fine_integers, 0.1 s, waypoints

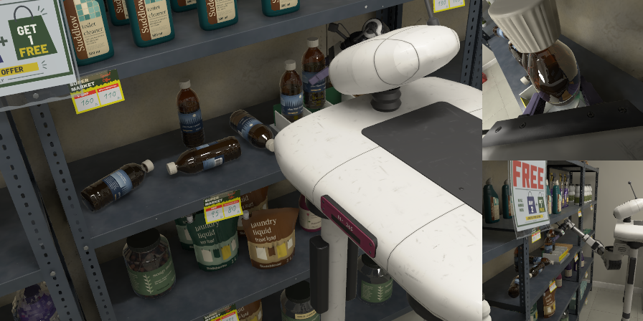R 804 -248 1164, 45 68 -58, 84 -54 1, 58. Base. Camera -525 587 1881, 77 -33 -54, -44 -89 -10
80416,-24847,116359,-21562,-11841,-11220,5835,0,0,0

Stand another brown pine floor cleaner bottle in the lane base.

80289,-24875,113867,-21483,-11868,-11267,5024,13,-22,0
